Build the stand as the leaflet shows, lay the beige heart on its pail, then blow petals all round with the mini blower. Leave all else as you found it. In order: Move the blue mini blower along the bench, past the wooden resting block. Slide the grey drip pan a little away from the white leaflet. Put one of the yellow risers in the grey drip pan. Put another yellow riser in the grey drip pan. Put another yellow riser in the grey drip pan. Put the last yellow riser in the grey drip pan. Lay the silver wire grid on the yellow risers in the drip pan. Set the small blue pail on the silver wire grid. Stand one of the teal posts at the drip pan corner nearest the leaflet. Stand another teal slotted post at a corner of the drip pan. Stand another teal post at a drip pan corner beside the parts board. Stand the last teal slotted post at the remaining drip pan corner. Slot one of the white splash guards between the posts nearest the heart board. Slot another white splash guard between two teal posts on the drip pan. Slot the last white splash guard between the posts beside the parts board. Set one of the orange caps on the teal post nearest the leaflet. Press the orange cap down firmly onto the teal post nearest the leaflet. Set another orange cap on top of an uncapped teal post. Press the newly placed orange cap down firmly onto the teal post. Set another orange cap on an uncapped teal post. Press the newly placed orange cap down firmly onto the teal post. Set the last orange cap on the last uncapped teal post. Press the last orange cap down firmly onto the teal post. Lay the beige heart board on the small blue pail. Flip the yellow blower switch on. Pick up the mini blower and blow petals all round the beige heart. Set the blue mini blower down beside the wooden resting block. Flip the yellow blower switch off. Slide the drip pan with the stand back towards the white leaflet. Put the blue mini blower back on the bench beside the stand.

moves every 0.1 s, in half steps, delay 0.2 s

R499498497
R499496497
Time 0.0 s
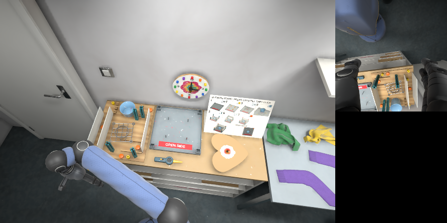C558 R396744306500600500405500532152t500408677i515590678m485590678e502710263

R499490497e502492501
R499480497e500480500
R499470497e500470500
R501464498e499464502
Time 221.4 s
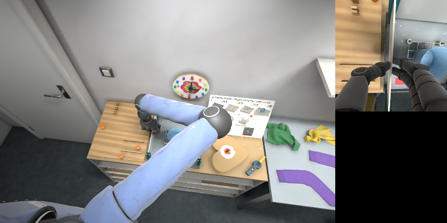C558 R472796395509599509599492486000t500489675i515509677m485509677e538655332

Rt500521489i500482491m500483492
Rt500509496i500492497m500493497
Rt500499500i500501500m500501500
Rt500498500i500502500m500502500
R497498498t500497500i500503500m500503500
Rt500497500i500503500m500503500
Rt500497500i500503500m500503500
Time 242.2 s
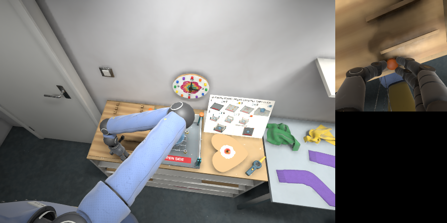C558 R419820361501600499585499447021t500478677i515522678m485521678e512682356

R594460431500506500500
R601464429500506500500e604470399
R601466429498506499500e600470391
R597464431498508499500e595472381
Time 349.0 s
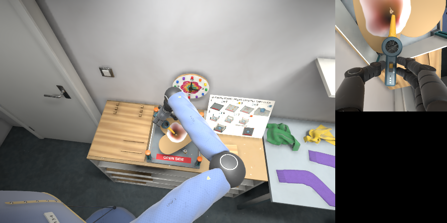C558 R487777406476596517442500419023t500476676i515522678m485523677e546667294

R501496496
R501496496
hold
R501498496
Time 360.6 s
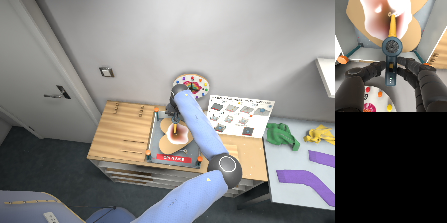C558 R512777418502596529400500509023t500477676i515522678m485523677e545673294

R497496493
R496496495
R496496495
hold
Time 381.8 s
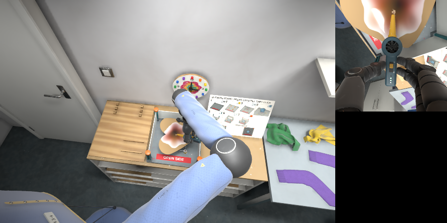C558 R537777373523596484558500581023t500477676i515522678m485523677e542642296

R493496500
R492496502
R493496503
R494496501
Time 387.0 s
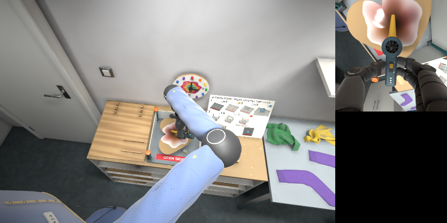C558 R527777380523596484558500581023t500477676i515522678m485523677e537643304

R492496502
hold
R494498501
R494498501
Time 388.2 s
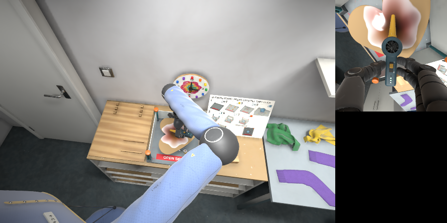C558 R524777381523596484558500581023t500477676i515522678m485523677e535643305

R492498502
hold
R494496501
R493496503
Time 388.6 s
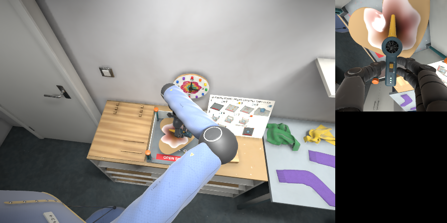C558 R523777382523596484558500581023t500477676i515522678m485523677e535643306

R492496502
R493496503
R493496503
R493496503
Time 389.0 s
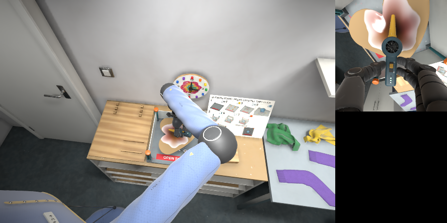C558 R523777382523596484558500581023t500477676i515522678m485523677e534643307

R494496501
R494496501
R492496502
hold
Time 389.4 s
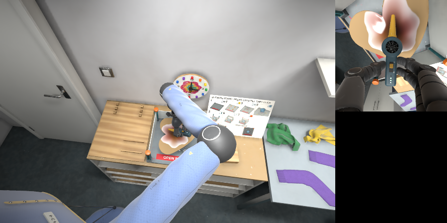C558 R522777383523596484558500581023t500477676i515522678m485523677e534643307

R494496501
R493496503
hold
R493496503
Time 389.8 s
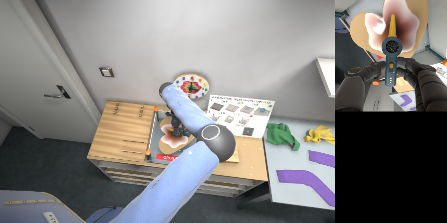C558 R521777383523596484558500582023t500477676i515522678m485523677e533644308

R493496503
R493496500
R493498500
R493496503e490498510
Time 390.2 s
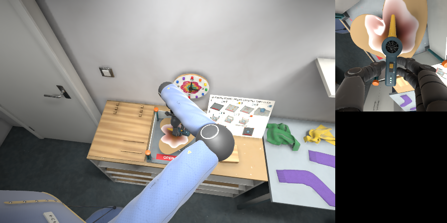C558 R520777384523596484558500581023t500477676i515522678m485523677e533644309

R493496503e486488513
R493496503e483482515
R493494500e488488511
R496476499e493484503
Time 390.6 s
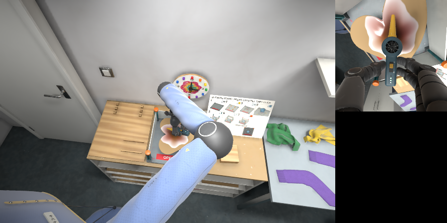C558 R520777385523596483558500581023t500477676i515522678m485523677e531642310

R501456496
R503438495
R503428495
R499438497
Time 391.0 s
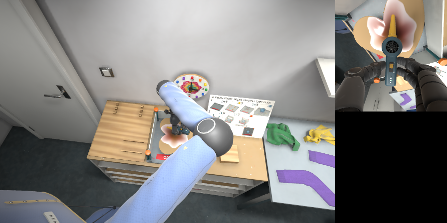C558 R520771384523596484558500582023t500477676i515522678m485523677e530636309

R499454497e495474497
R498478499e493486503
Re497502505
hold
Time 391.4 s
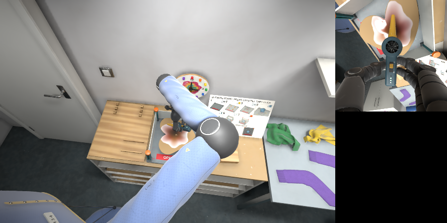C558 R520760384523596484558500582023t500477676i515522678m485523677e531629306

hold
hold
hold
hold
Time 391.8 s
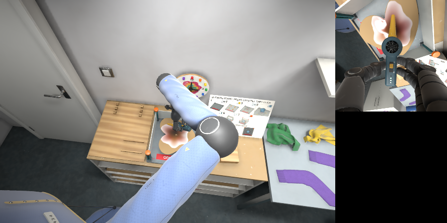C558 R521760384523596484558500581023t500477676i515522678m485523677e531628306

hold
hold
hold
hold
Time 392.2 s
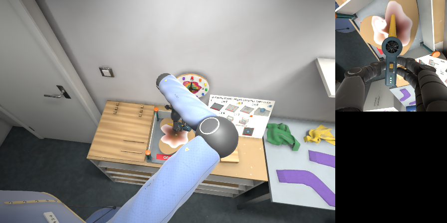C558 R520760384523596484558500581023t500477676i515522678m485523677e531628306

hold
hold
hold
hold
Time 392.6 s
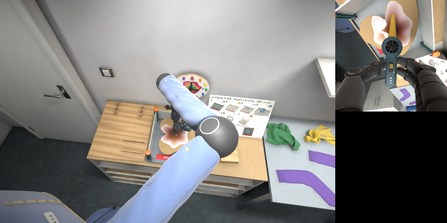C558 R521760384523596484558500581023t500477676i515522678m485523677e531628306

hold
hold
hold
hold
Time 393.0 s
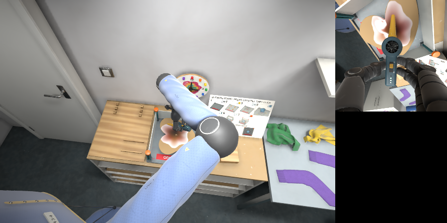C558 R521760384523596484558500581023t500477676i515522678m485523677e531628306

hold
hold
hold
hold
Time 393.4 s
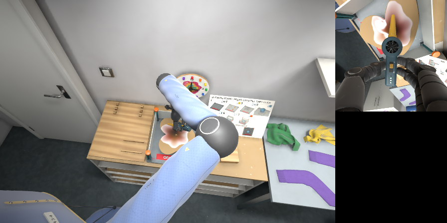C558 R521760384523596484558500581023t500477676i515522678m485523677e531628306

hold
hold
hold
hold
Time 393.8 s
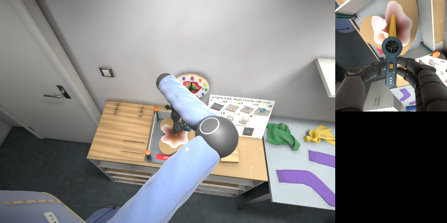C558 R521760384523596484558500581023t500477676i515522678m485523677e531628306

hold
hold
hold
hold
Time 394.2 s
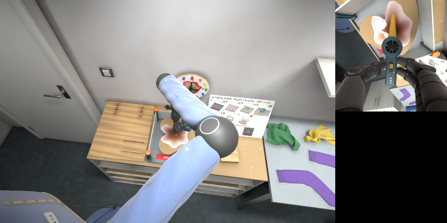C558 R521760384523596484558500581023t500477676i515522678m485523677e531628306

hold
hold
hold
hold
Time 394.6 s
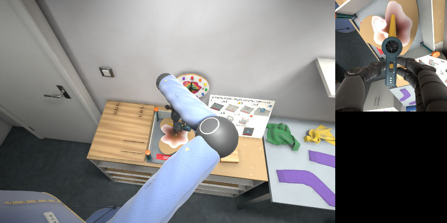C558 R521760384523596484558500581023t500477676i515522678m485523677e531628306

hold
hold
hold
hold
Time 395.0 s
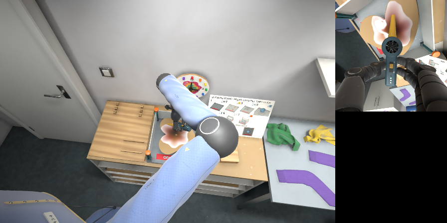C558 R521760384523596484558500581023t500477676i515522678m485523677e531628306

hold
hold
hold
hold
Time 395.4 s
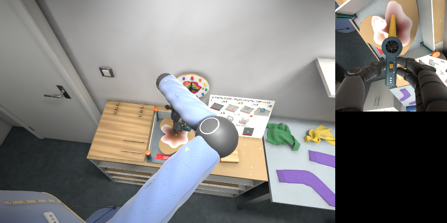C558 R521760384523596484558500581023t500477676i515522678m485523677e531628306

hold
hold
hold
hold
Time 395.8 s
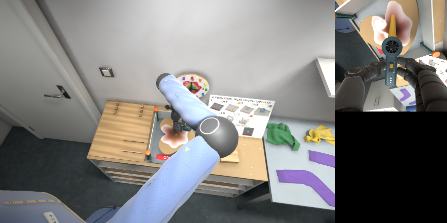C558 R521760384523596484558500581023t500477676i515522678m485523677e531628306

hold
hold
hold
hold
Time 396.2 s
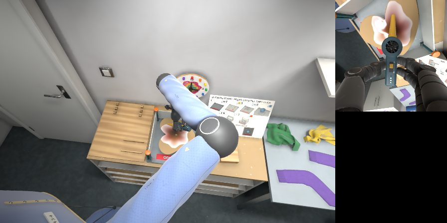C558 R521760384523596484558500581023t500477676i515522678m485523677e531628306

hold
hold
hold
R498476496500496500500
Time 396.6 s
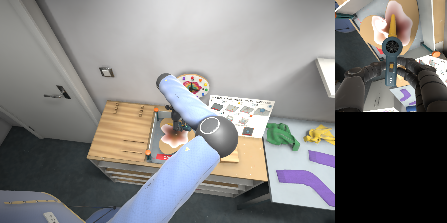C558 R521760384523596484558500581023t500477676i515522678m485523677e531628306

R502460494500490500500e496468492
R513470485500470500500e502460480
R523490474500448500500e518470464
R530504467500436500500e533482450
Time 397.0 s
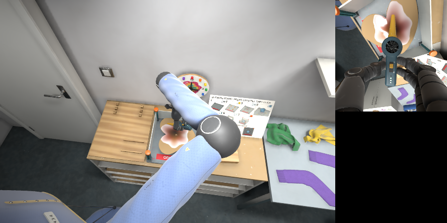C558 R522755383524596485552500585023t500477676i515522678m485523677e530624305

R534508468500430500500e538484441
R533512467500430500500e555510428
R533510467502430501500e573542412
R534512465502428501500e580558399
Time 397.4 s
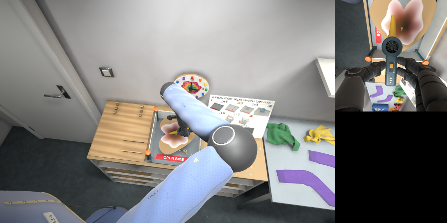C558 R529757377529596498505500600023t500477676i515522678m485523677e536618294

R536510466500428500500e574558393
R533510467500430500500e566566395
R534510468500430500500e555554397
R534512468498428499500e539530408
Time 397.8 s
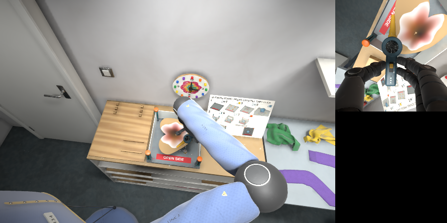C558 R536759371526596512459500591023t500477676i515522678m485523677e552627273

R533510470497430498500e529518420
R533508470492430497500e527536429
R536510469491430496500e521536442
R535512471487432494500e513520460
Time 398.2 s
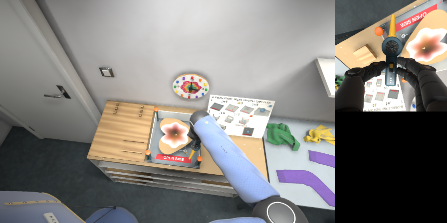C558 R545763363516596522414502551023t500477676i515522678m485523677e561634253

R535510471486432493500e509524477
R531508473481432492500e505516493
R532510471479432488500
R531508473478432487500
